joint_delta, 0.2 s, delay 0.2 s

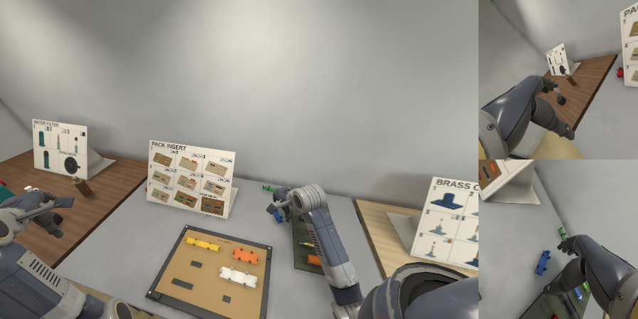R joints 58 23 -55 113 14 -87 -1, 475 -279 84, 2 -13 -99, 100 5 1, 87, tips 15 -4 124, 21 98 126, 4 98 125, -13 98 122, -28 98 105. L joints 20 35 13 118 -1 -94 -8, 484 425 254, 33 18 -93, -82 -43 -37, 96, tips 15 12 123, 21 -106 124, 4 -106 125, -13 -107 122, -28 -104 102. Torso joints 627. Base. Head -13 37. Camera 117 -19 643, 78 -17 -60, -22 -98 0

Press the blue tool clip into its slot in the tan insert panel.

R482506502441499552498500t500500500m500500500r500500500l500500501 L500500500501501500500500 B500500500
